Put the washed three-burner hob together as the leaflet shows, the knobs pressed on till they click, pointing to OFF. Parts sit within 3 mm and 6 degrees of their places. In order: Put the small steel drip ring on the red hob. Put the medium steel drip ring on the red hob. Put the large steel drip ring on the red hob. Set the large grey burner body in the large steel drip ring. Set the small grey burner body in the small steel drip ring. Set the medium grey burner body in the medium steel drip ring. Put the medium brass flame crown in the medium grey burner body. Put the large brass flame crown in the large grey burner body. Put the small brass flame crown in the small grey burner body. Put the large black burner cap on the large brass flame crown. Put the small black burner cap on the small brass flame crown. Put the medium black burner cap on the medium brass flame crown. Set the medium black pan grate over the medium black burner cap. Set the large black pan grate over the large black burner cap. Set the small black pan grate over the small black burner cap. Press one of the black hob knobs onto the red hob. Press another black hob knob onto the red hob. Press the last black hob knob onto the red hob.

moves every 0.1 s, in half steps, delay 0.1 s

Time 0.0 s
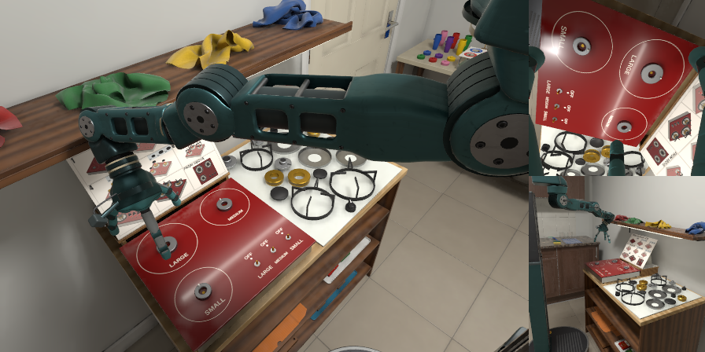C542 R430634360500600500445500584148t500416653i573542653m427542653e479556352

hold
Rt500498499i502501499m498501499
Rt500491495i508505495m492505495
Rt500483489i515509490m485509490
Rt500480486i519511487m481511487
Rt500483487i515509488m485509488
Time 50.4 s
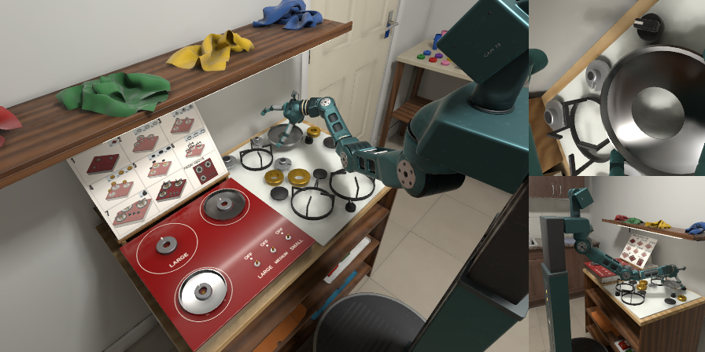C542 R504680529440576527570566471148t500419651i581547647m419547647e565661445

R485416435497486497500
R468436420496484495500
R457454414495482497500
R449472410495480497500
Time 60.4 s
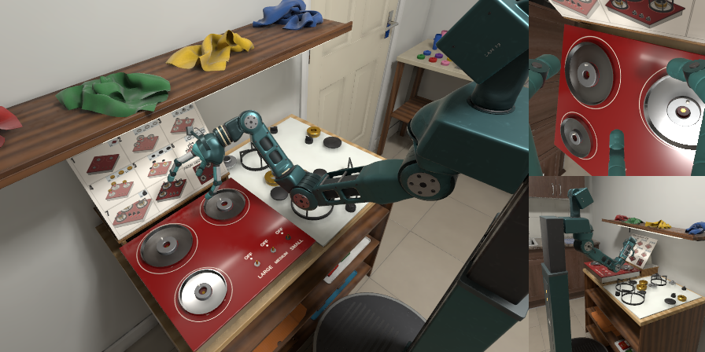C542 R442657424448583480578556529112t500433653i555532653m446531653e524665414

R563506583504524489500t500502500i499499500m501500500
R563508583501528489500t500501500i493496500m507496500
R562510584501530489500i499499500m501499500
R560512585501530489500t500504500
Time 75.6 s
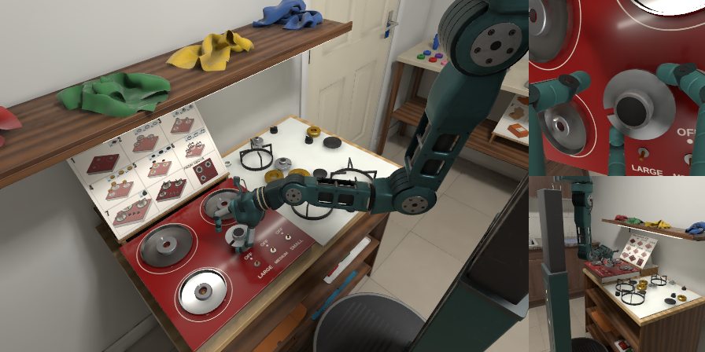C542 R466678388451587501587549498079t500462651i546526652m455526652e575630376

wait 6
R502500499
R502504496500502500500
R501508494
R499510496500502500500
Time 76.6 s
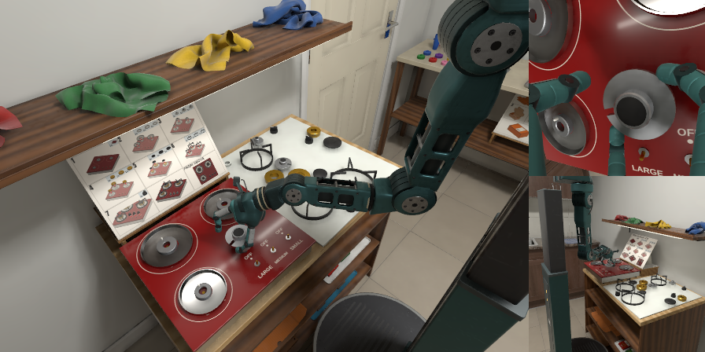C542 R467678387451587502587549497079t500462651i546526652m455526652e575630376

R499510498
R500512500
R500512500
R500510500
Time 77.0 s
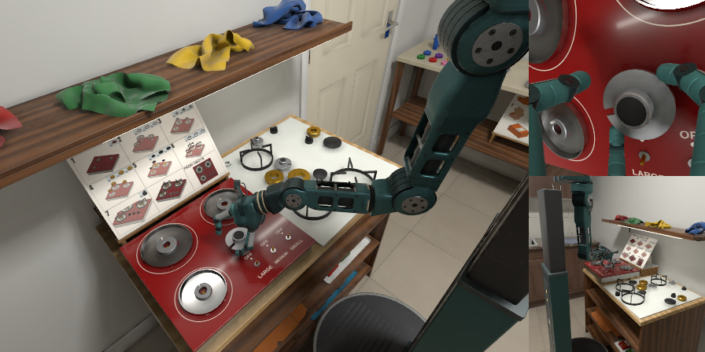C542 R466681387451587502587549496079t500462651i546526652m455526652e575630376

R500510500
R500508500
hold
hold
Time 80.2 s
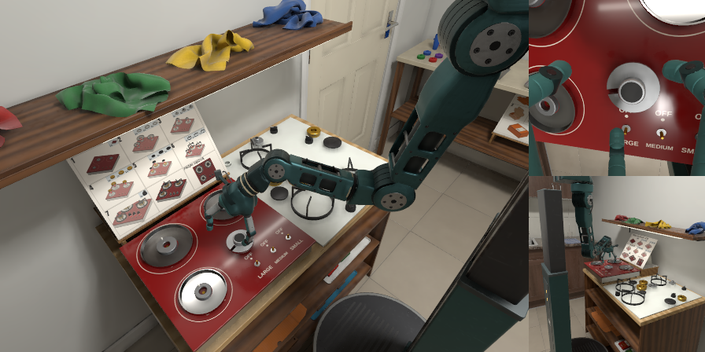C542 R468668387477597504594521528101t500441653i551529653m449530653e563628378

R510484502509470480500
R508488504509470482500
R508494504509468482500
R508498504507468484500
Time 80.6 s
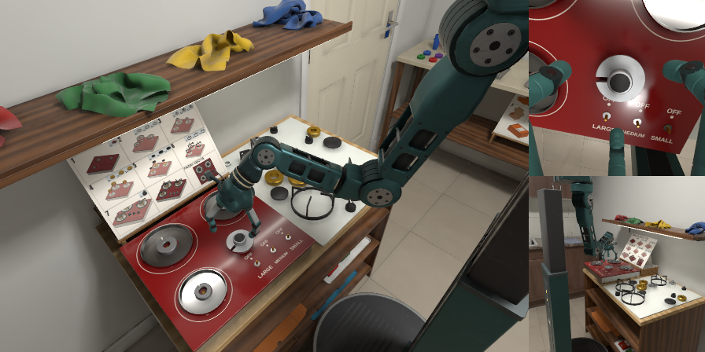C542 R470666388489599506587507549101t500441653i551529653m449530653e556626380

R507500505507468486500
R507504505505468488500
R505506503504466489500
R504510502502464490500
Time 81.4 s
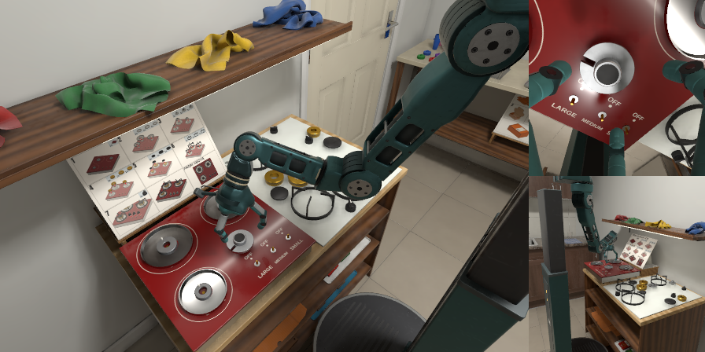C542 R472670389498600507553495585101t500441653i551529653m449530653e546623383

R499518496495464497500
R501514494495468497500
R501514494493474498500
R499512496494480499500
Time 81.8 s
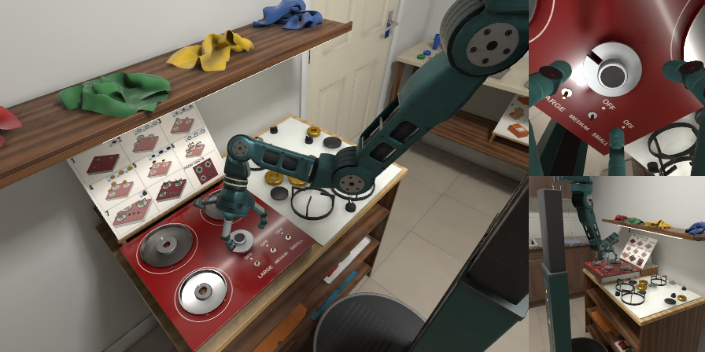C542 R472673388499600503535497594101t500441653i551529653m449530653e542621385

R500510497494486499500
R502506499497492500500
hold
hold
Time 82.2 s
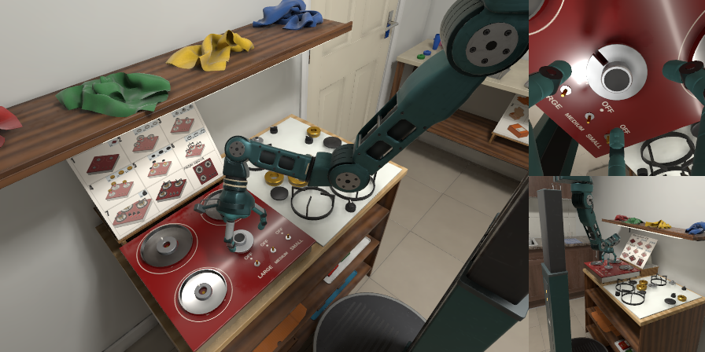C542 R472674387499600501528499596101t500441653i551529653m449530653e541620386

R496520498499500498500t500503500i498499500m502499500
R493540498t500502500
R494546499499500498500t500506500i492496500m508496500
R497540500t500503500i497498500m503498500
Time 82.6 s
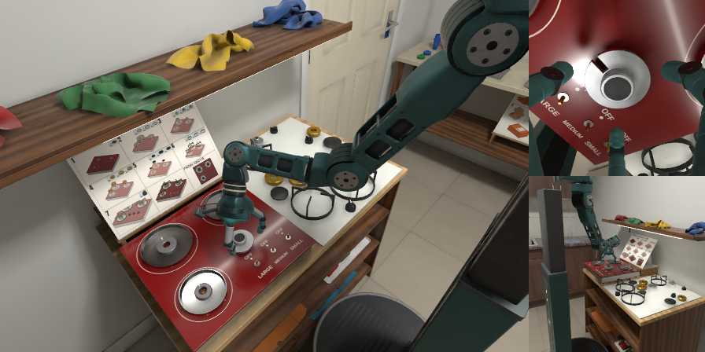C542 R471681387500600500528500596096t500444653i549528653m451528653e540619386

R500530500t500503500i494497500m506497500
R500520500t500499500i501501500m499500500
R500510500t500499500
R500504500
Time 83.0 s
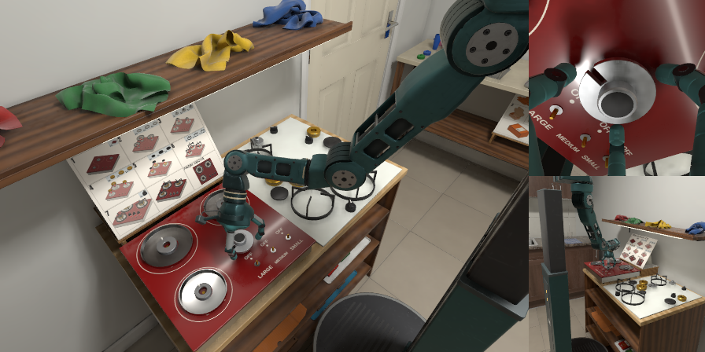C542 R471685387500600500528500596090t500446653i546527653m454526653e539619386

hold
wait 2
Rt500505500i495497500m505497500
Rt500511500i490494500m510494500
Rt500512500i490494500m510494500
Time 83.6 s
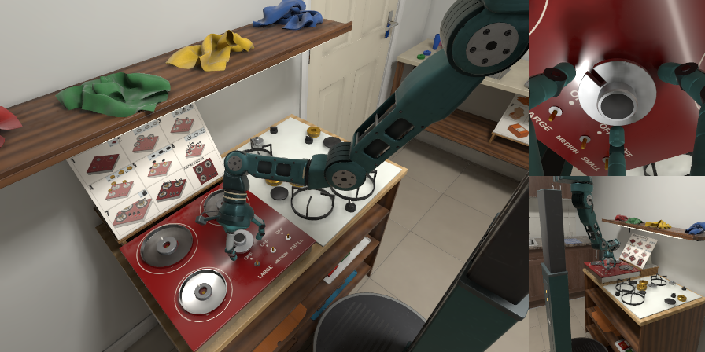C542 R471686387500600500528500596087t500448653i545526653m455526653e539619386

Rt500512500i490494500m510494500
Rt500501499i498499499m502499499
Rt500505498i492495498m508496498
Rt500510498i486492497m514492497
Rt500512498i484491497m515491497
R500492500
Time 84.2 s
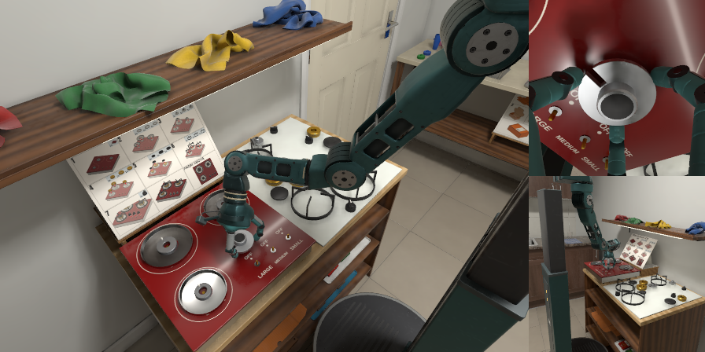C542 R471686387500600500528500596074t500455652i540523652m461523652e539619386

R503478500
R497462503503498503500
R484448506503494510500
R468432511507486518500
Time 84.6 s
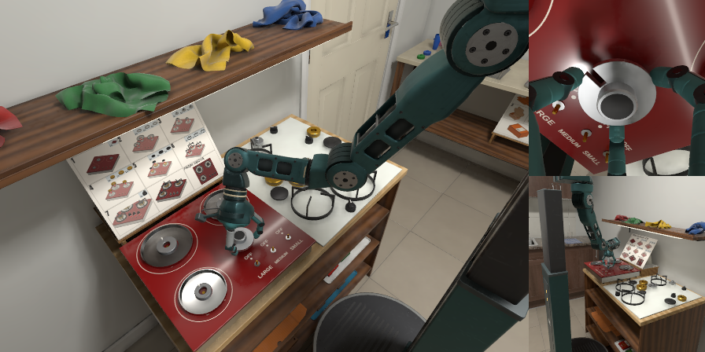C542 R470679387497600501526499596074t500455652i539523652m461523652e540619386

R453420516512480527500
R447414518515476534500
R446412516517474536500
R449408517518474537500
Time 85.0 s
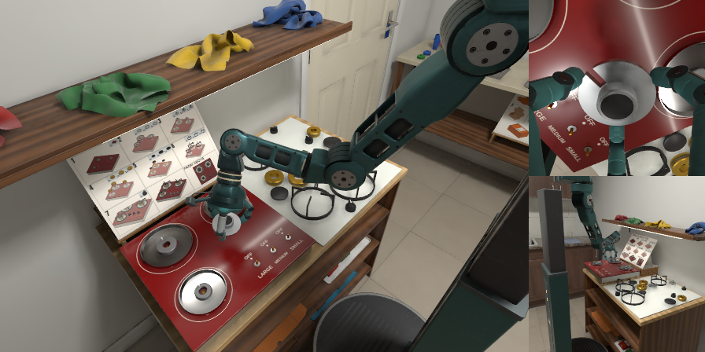C542 R459662391474596509511494599074t500455652i539523652m461523652e539619386

R450406515519472539500
R456408513521472537500
R459404510522474539500
R464402507523474538500
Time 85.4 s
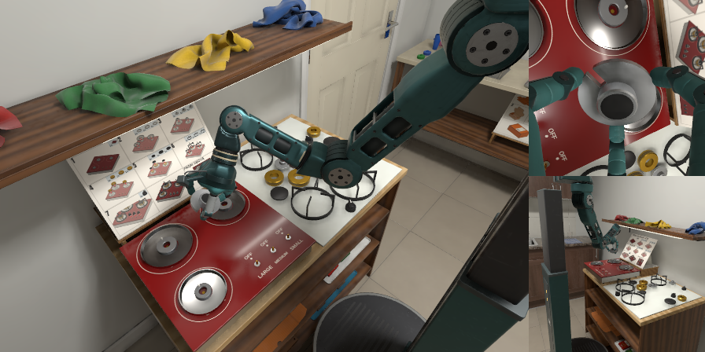C542 R449642394447584514495481598074t500455652i539523652m461523652e537617387

R468400503523474538500
R472398500525472536500
R477398498526472538500
R482398497528474537500
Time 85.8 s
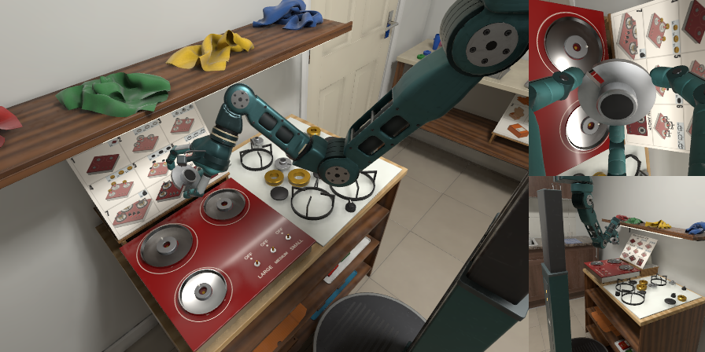C542 R442621394424564514484461591074t500455652i539523652m461523652e535616387

R485398494531474537500
R485396492533472537500
R488396489535472536500
R490398485538470536500
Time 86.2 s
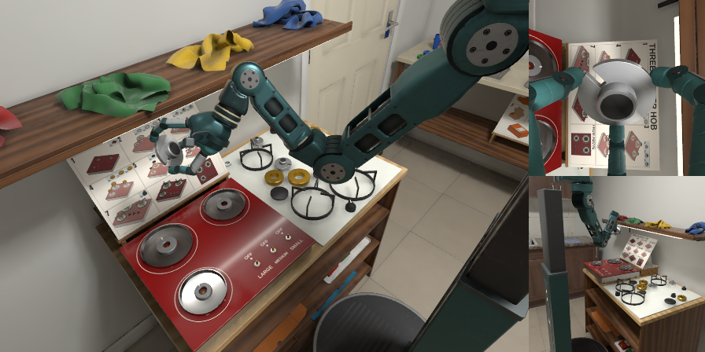C542 R439599392408539510481437575074t500455652i539523652m461523652e532614388

R490398482542470535500
R491402479547468534500
R489406478548468533500
R487416475550468529500
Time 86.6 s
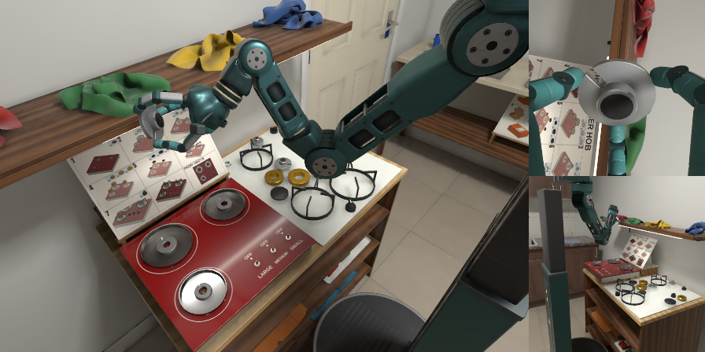C542 R437580388401517498485415551074t500454652i539523652m461523652e526610389

R485424473551468528500
R481432471553468523500
R477440472553468521500
R474450472555468516500
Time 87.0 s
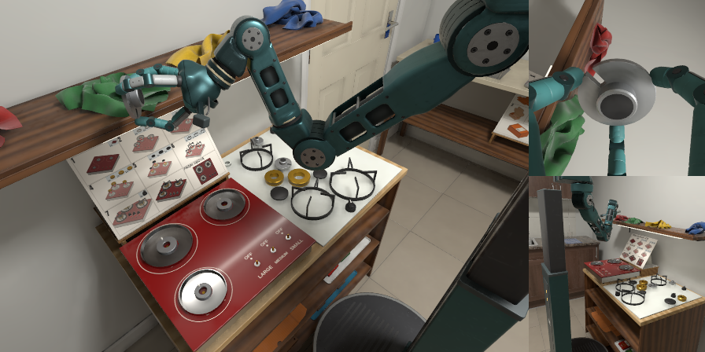C542 R433565382402503479494401514074t500454652i539523652m461523652e519602390

R471462475557468512500
R471470475559468508500
R470478476558466504500
R472486476555466501500
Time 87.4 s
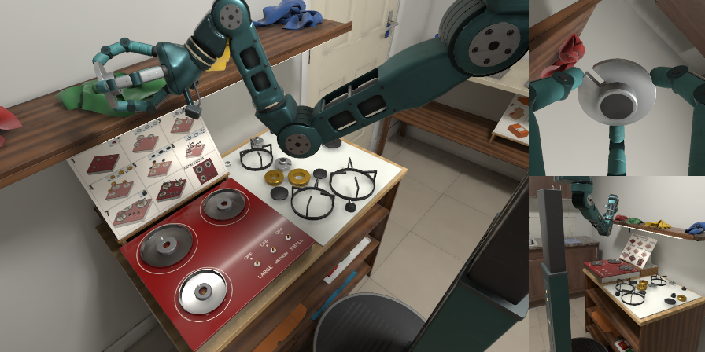C542 R427557376410508458504404473074t500454652i539523652m461522652e510592389

R476492481556466498500
R483496483557464497500
R489502486556464495500
R497508490552466493500
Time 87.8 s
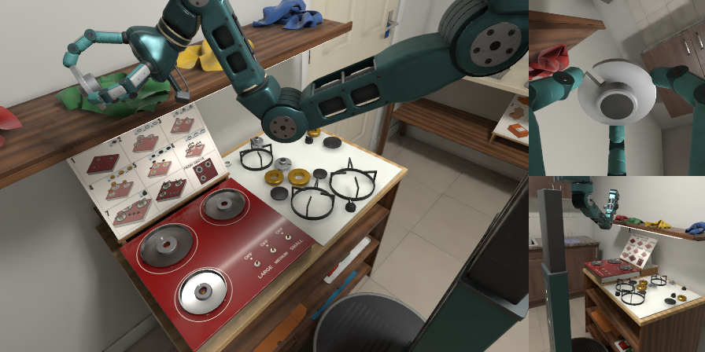C542 R423557372423530444514422439074t500454652i539523653m461522652e504581388

R502516493545468491500
R505522496534474490500
R507530499522482492500
R508526501513492494500
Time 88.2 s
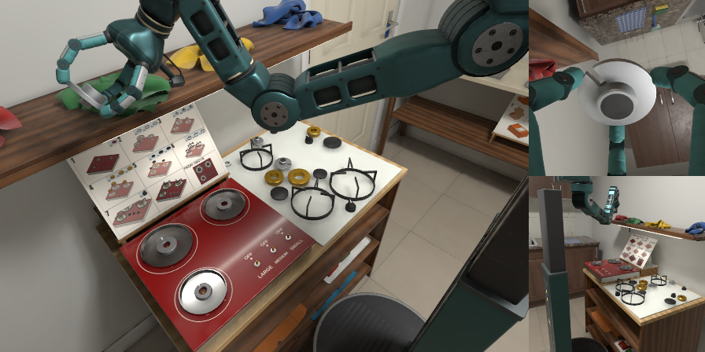C542 R423561371438551441524440424074t500454652i539523653m461522652e501576386

R506516501
R503502500502500499500
hold
hold
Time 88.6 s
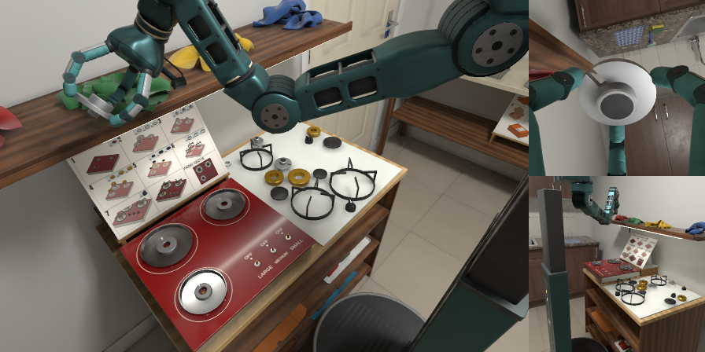C542 R424564371440555441525443422074t500454652i539523653m461522652e501576386

R500500500
R500506500
R500514500e501514502
R501520502e501522502
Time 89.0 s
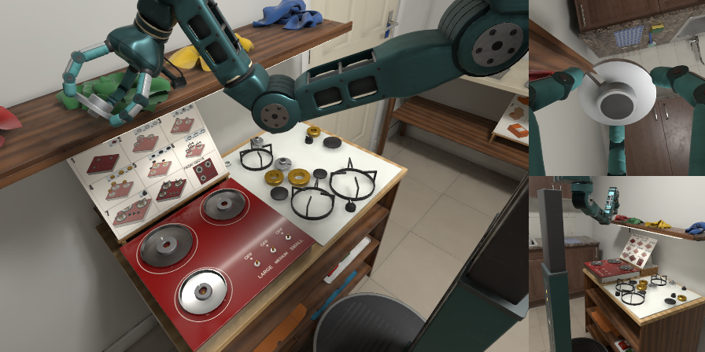C542 R424565371440555441525443422074t500454652i539523653m461522652e502578386

R501528502e498530501
R500534500e498536501
R500542500e498542501
R500546500e501546502
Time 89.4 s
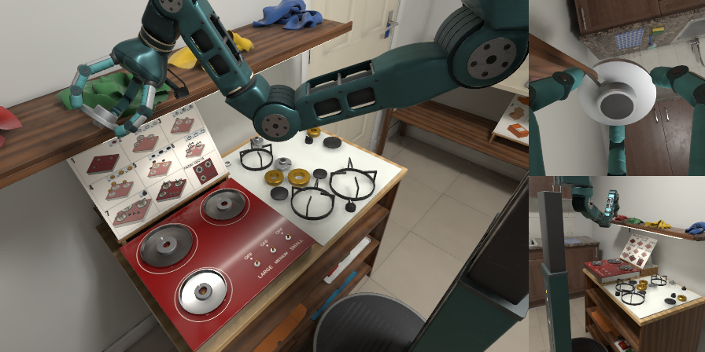C542 R424573371440555441525443422074t500454652i539523653m461522652e501585386

R503554500e504552502
R503550500e503550500
R503546500e501548502
R500546500e500546500
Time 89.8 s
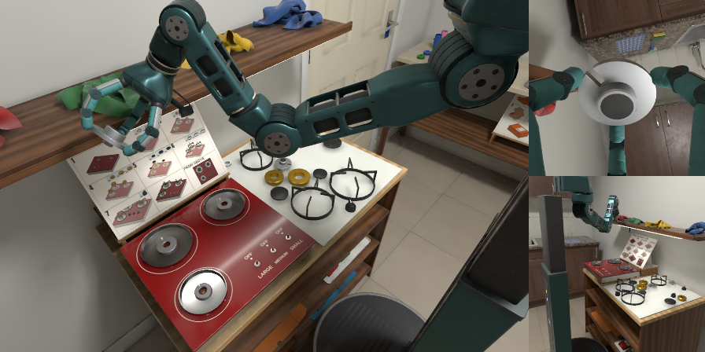C542 R424582371440554441525443422074t500454652i539523653m461522652e502595386

R500546500e500546500
R500544500e500544500
R500540500e498542501
R501542502e498544501
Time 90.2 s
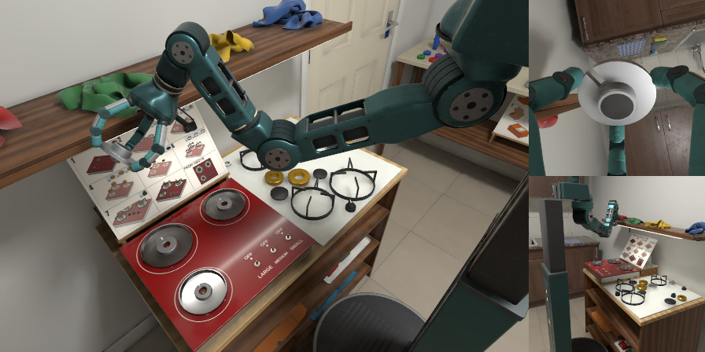C542 R424592371440554441525443422074t500454652i539523653m461522652e502605386

R503546500e501548502
R503546500e501546502
R500542500e500542500
R500540500e498540501
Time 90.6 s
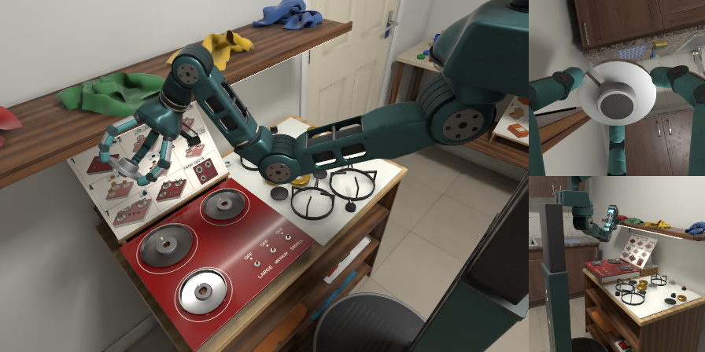C542 R424602371440554441525443422074t500454652i539523653m461522652e502614386

R500542500e500544500
R502542499e500544500
R500542500e500542500
R501540502e500542500
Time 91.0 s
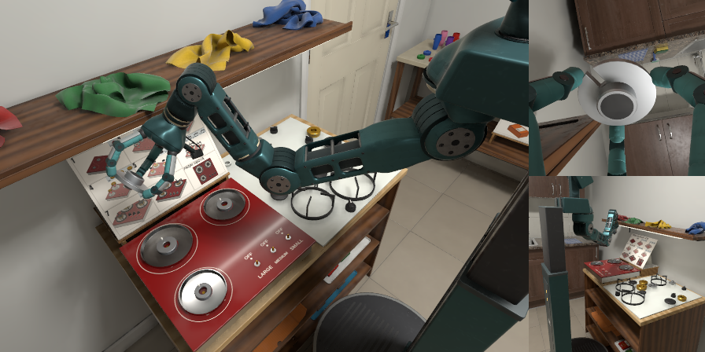C542 R424612371440554441525443422074t500454652i539523653m461522652e502623385

R501542502e501544502
R503542500e501544502
R502540499e500542500
R500538500e498540501
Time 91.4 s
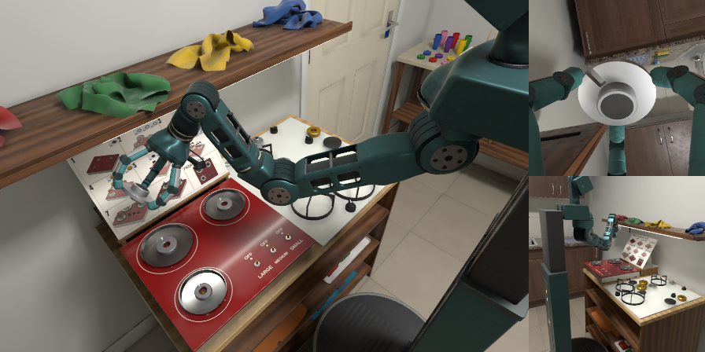C542 R424619371440554441525443422074t500454652i539523653m461522652e502632386

R500542500e498542501
R501544502e501544502
R501540502e501542502
R500538500e500540500
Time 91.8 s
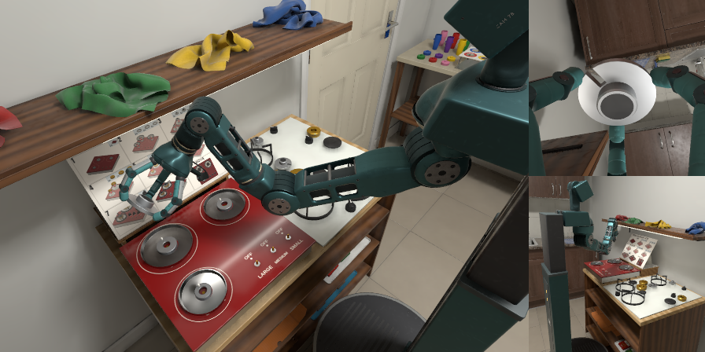C542 R424629371440554441525443422074t500454652i539523653m461522652e502641386

R500540500e500542500
R502540499e500542500
R502542499e500542500
R500542500e500542500
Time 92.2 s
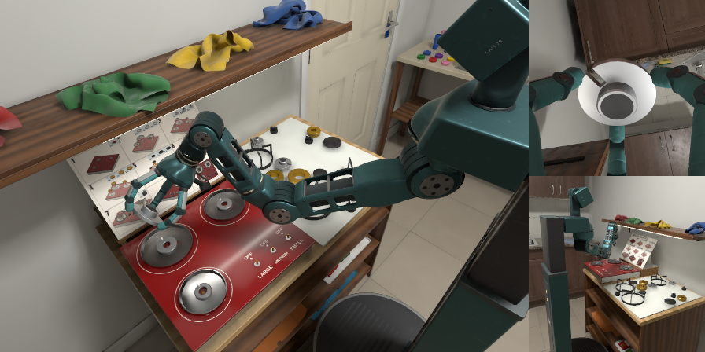C542 R424637371440554441525443422074t500454652i539523653m461522652e502649385

R501540502e498542501
R501542502e500544503
R501544502e501544502
R500540500e500540500
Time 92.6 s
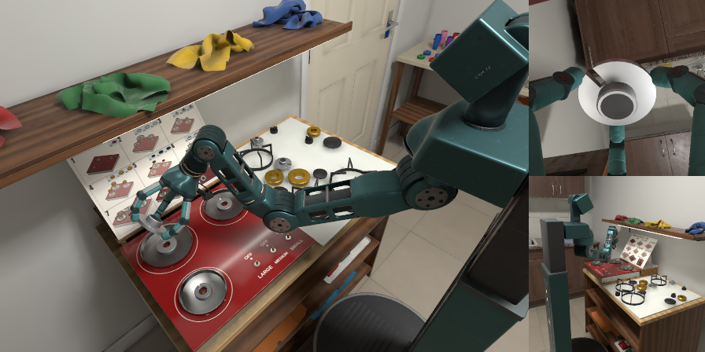C542 R424647371440554441525443422074t500454652i539523653m461522652e502658386

R500534500e498536501
R502526499e496532501
R502520499e496524501
R500512500
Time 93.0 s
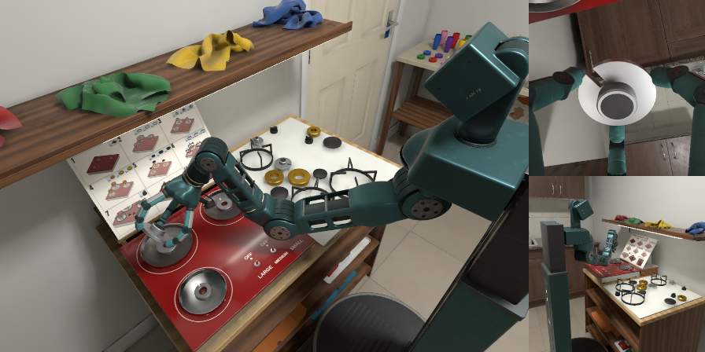C542 R424653371440554441525443422074t500454652i539523653m461522652e501665386

hold
hold
hold
hold
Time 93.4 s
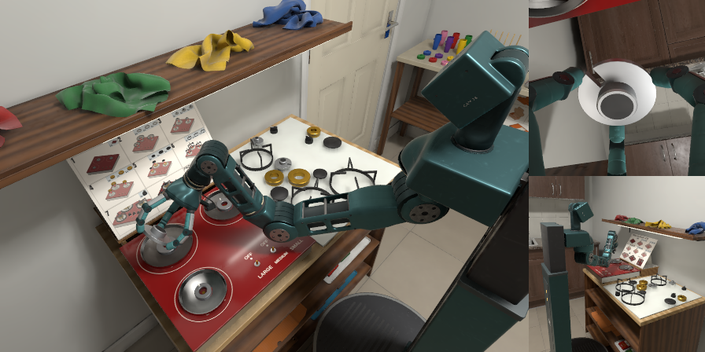C542 R424653371440555441525443422074t500454652i539523653m461522652e501666386

R497486500501498502500
R493472501504496505500
R487470500511490504500
R483480501517486502500
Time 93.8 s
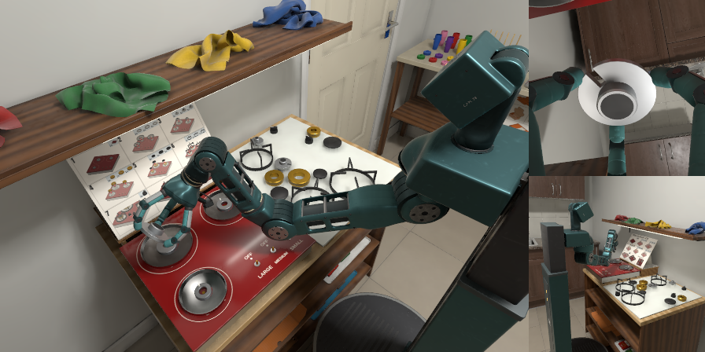C542 R422649371442556441530448420074t500454652i539523653m461522652e500662386

R480494501523482499500
R481508503526478497500
R484518503527476495500
R487522506527476495500
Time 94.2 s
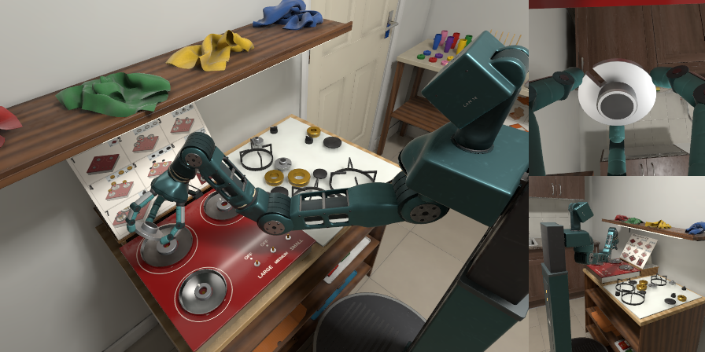C542 R419651371451567443540460418074t500455652i539523653m461522652e498655384

R489526509529478494500
R491528510529478494500
R493526511529476494500i486491496m514491496
R493526511528476493500
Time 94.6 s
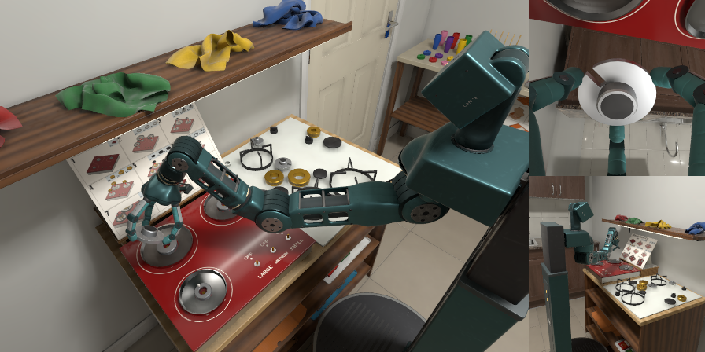C542 R417657373464579451553474419074t500455652i540523653m461522652e497651383

R495524512528476493500
R496524514528476493500
R498524517528476493500i486490497m514491497
R500522518528476493500
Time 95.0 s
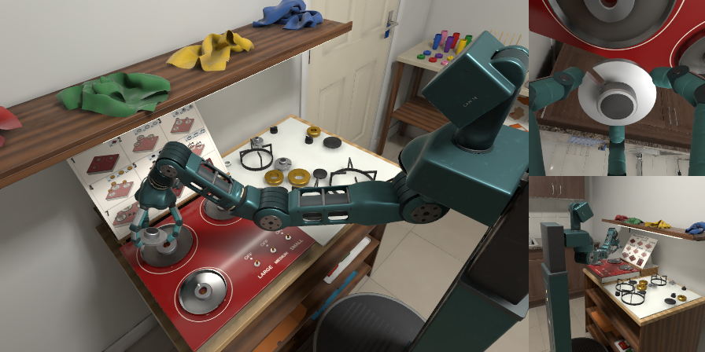C542 R417663377478591465567488427074t500455652i540523652m461522652e496646381

R500520518528476493500
R501518517526476491500
R501518520526476491500
R501520520526476491500
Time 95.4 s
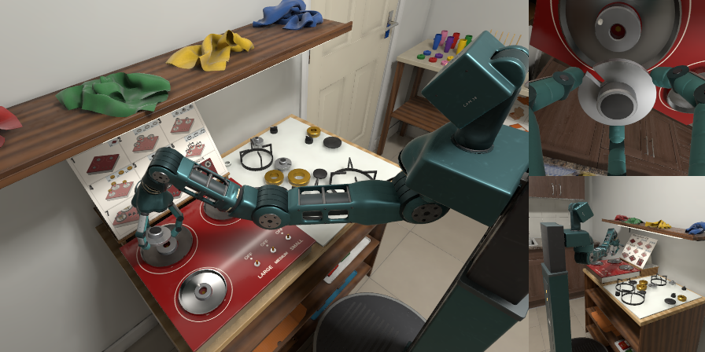C542 R417667381488597478577495437074t500455652i540523652m461522652e495643379

R502524522526476491500i486490497m514491497
R501524520525476492500i486490497m514491497
R501532520522478492500i486490497m514491497
R501538517519482492500i486490497m514491497
